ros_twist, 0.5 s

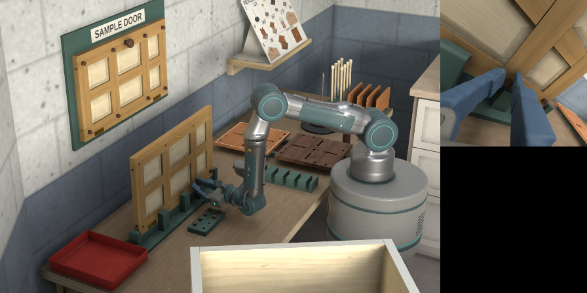R 615 218 82, 97 -22 -1, -20 -91 37, 17. Base. Camera -473 2214 1310, 40 -81 -43, -90 -45 0

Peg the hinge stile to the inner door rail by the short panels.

twist: {linear: {x: -0.017, y: -0.001, z: 0.001}, angular: {x: 0.00, y: 0.00, z: 0.01}}
gripper: {position: 0.018}
cmd_vel: {linear: {x: 0.000, y: 0.000}, angular: {z: 0.000}}
